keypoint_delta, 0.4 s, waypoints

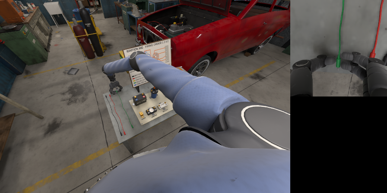R -342 900 763, -1 100 0, -87 -1 -50, 12, tips 0 -18 158, 15 16 159, -15 16 160. Base. Camera 1721, 0 79 61, 100 0 0

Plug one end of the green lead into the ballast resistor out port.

R501503500491499494509499505t500504501i500493501m500493501 B500500500
